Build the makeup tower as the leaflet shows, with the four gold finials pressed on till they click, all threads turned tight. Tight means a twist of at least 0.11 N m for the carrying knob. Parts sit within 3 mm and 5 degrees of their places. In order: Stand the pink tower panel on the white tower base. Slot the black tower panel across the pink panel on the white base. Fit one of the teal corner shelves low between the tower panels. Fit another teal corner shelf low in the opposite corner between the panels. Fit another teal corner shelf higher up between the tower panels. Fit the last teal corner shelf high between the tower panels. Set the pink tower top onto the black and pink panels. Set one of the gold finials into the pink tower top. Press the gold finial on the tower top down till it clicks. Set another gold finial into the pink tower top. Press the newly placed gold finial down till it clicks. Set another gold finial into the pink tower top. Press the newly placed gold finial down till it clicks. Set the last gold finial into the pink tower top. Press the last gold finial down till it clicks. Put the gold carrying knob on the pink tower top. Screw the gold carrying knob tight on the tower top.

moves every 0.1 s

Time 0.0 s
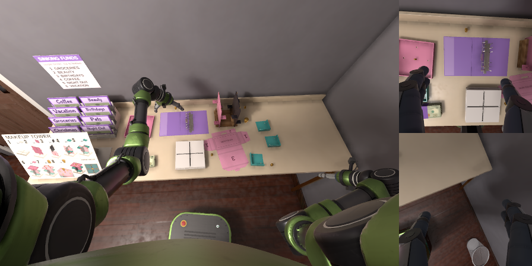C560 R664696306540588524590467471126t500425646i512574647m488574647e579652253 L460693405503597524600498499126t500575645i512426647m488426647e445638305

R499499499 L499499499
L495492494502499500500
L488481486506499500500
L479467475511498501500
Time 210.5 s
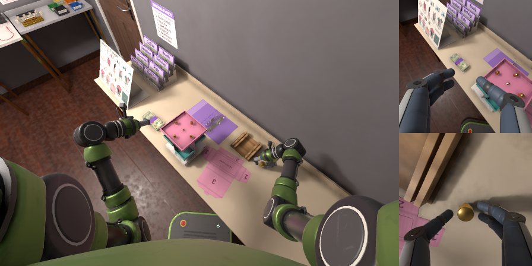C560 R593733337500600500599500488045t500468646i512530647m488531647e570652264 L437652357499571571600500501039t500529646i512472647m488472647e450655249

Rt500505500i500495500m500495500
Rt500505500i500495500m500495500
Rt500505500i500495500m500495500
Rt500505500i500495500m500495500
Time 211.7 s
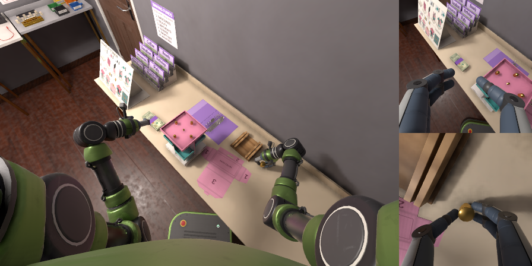C560 R593733337500600500599500488021t500481645i512519647m488519647e570652264 L437652357499571571600500501039t500529646i512472647m488472647e450655249

Rt500513495
Rm500490497
Ri500489496
hold
hold
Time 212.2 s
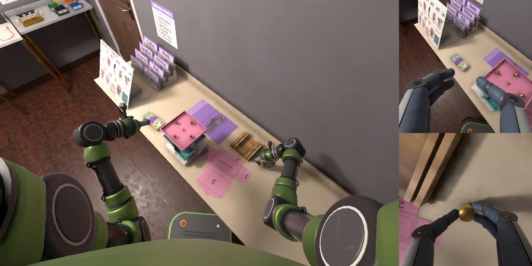C560 R593734337500600500599500488021t500481645i512519647m488519646e570652264 L437652357499571571600500501039t500529646i512472647m488472647e450655249

R499484500
R497468500501499500500
R485451502504497499500
R472443504507495498500
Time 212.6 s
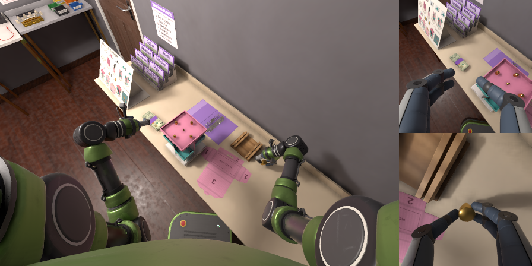C560 R592725338500600501599500489021t500481645i512519647m488519646e568653261 L437652357499571571600500501039t500529646i512472647m488472647e450655248

R459439506510493498500
R452438508511492497500
R449438509512491497500
R448439509513491497500
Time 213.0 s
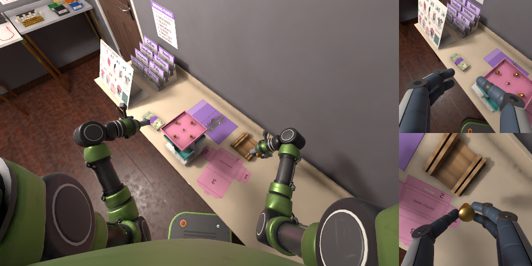C560 R578705341504599513600497497021t500481645i512519647m488519646e562654253 L437652357499571571600500501039t500529646i512472647m488472647e450655249

R447439509513491498500 L500499499
R446441509513491498500
R443444510511490498500
R439450512508489498500
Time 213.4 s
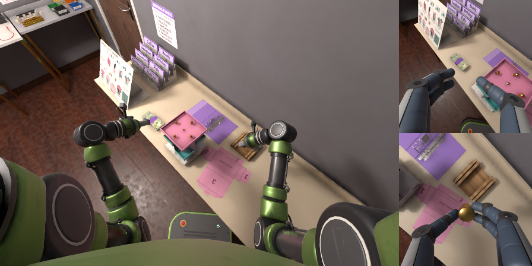C560 R560686345505596528600493507021t500481645i512519647m488519646e559655249 L437652357499571571600500501039t500529646i512472647m488472647e450655249

R434458514504488499500
R430467515500488499500
R426478516496488499500
R423486517493488500500
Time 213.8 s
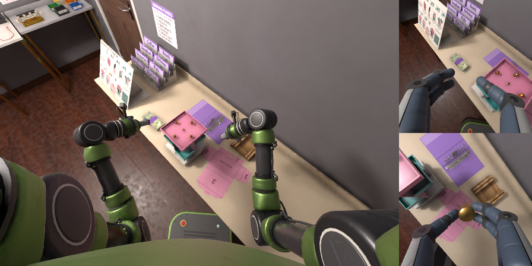C560 R538674350503595530598490520021t500481645i512519647m488519646e558654258 L437652357499571571600500501039t500529646i512472647m488472647e450655249

R422493518490487500500
R421496518489487500500
R421498517488487500500
R422498517487488500500
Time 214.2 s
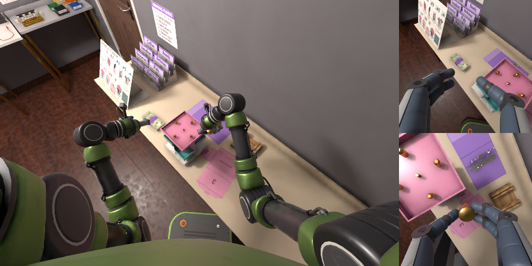C560 R511672356500598519593493535021t500481645i512519647m488519646e550649275 L437652357499571571600500501039t500529646i512472647m488472647e450655249

R424498517487489499500
R430500516487490499500
R447508512490492499500
R466516507493495499500
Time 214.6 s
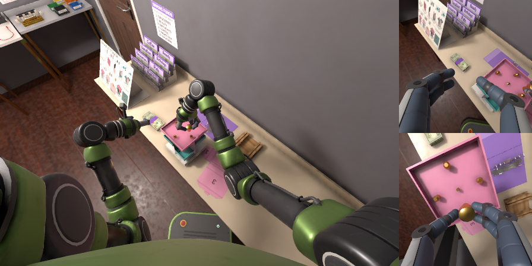C560 R488673362501600504589497546021t500481645i512519647m488519646e537639291 L437652357499571571600500501039t500529646i512472647m488472647e450655248

R485516502
hold
hold
hold
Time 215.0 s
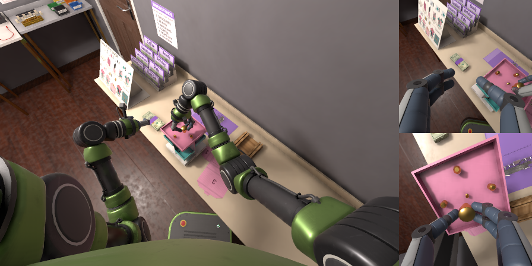C560 R484677362502600501588498548021t500481645i512519647m488519646e535637293 L437652357499571571600500501039t500529646i512472647m488472647e450655248

Rt500511497i500488496m500489496
hold
hold
hold
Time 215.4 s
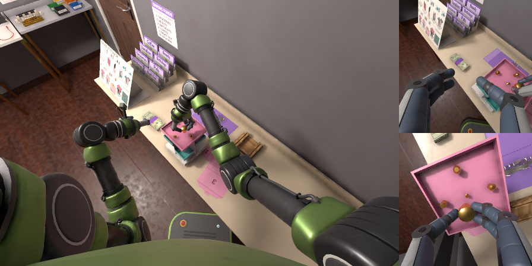C560 R484677362501600501588498548021t500481645i512519647m488518646e535637293 L437652357499571571600500501039t500529646i512472647m488472647e450655248

hold
hold
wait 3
R500501504
R499503510
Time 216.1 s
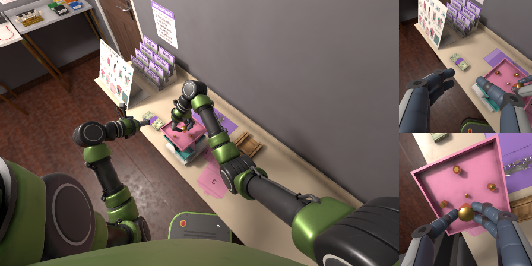C560 R484677363501600501588498548021t500481645i512519647m488518646e535637294 L437652357499571571600500501039t500529646i512472647m488472647e450655248

R498505513
R498506512
R499504508
R500503503
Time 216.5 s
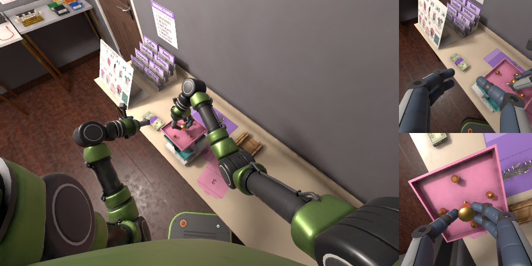C560 R483679367501600501588498548021t500481645i512519647m488518646e534634297 L437652357499571571600500501039t500529646i512472647m488472647e450655248

R500502500
R501502499
hold
R501502499
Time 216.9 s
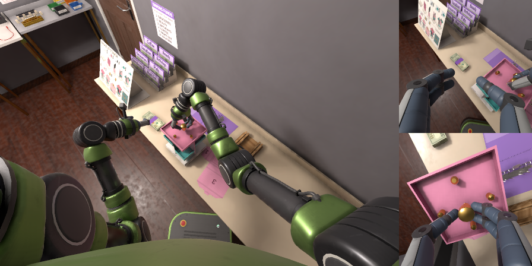C560 R483680367501600501588498548021t500481645i512518646m488518646e534634297 L437652357499571571600500501039t500529646i512472647m488472647e450655248

hold
hold
hold
R501499498
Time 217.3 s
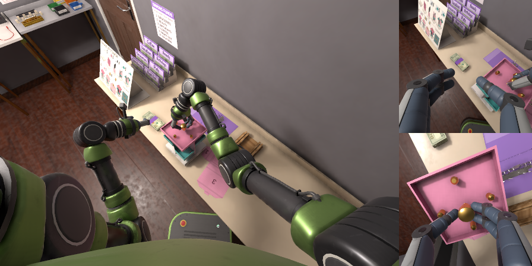C560 R483680368501600501588498548021t500481645i512518646m488518646e534634297 L437652357499571571600500501039t500529646i512472647m488472647e450655249

R501497498i500490496m500491497
hold
R502498497
R502499497
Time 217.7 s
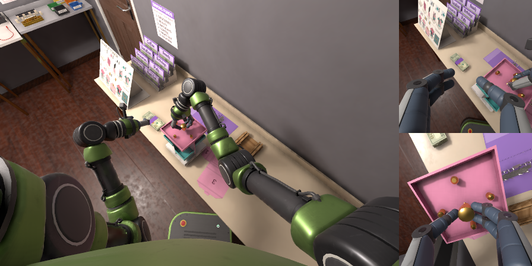C560 R483679367501600501588498548021t500480645i512518646m488518646e534634297 L437652357499571571600500501039t500529646i512472647m488472647e450655248

R502500497
R501501498
R501502499
R501502499
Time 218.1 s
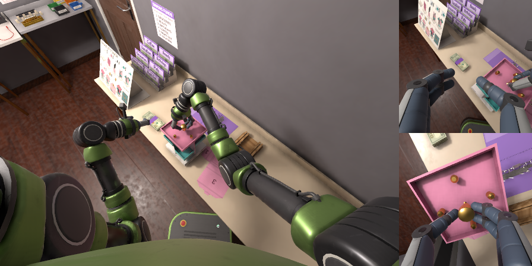C560 R483680367501600501588498548021t500480645i512518646m488518646e534634297 L437652357499571571600500501039t500529646i512472647m488472647e450655248

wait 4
R501499499
R501498499
R500497501
R499498502
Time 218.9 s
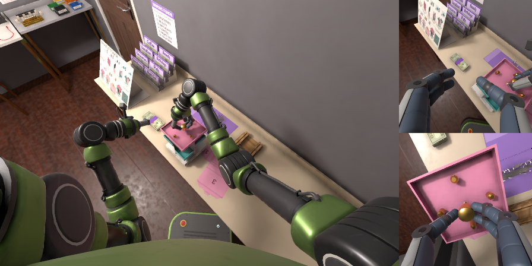C560 R483679367501600501588498548021t500480645i512518646m488518646e534634297 L437652357499571571600500501039t500529646i512472647m488472647e450655248

hold
R500500500
R501501499
R501502499t500513495i500490497
hold
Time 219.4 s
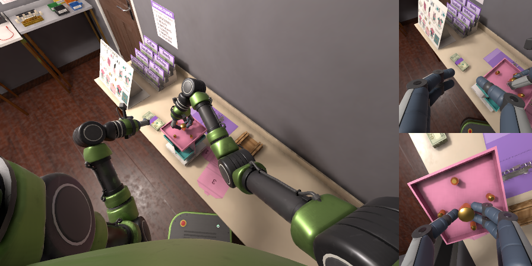C560 R483680368501600501588498548021t500480645i512518646m488518646e534634297 L437652357499571571600500501039t500529646i512472647m488472647e450655248

hold
hold
hold
hold
R501500499
